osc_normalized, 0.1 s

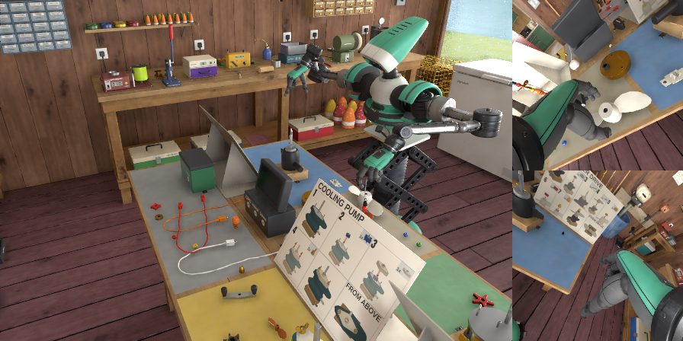R 421 -262 1081, 0 0 -100, 100 0 0, 72, tips 15 -12 123, 15 106 124, 6 44 74, -10 40 66, -22 39 59. L 467 414 920, 0 -1 -100, -100 0 0, 68, tips 15 -5 124, 23 -88 125, 6 -89 125, -10 -40 66, -21 -39 60. Base. Camera 1376 1448 1657, -35 -82 -46, -92 40 -1

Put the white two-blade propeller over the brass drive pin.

[0.000, 0.000, 0.000, 0.000, 0.000, 0.000, -0.49, 0.000, 0.000, 0.000, 0.000, 0.000, 0.000, 0.000, 0.000, 0.000, 0.000, 0.000, 0.000, 0.000, 0.000, 0.000, 0.000, 0.006, -0.011, 0.000, 0.000, 0.000, -0.43, 0.000, 0.000, 0.000, 0.000, 0.000, 0.000, 0.000, 0.000, 0.000, 0.000, 0.000, 0.000, 0.000, 0.000, 0.000, 0.000, 0.000, 0.000]
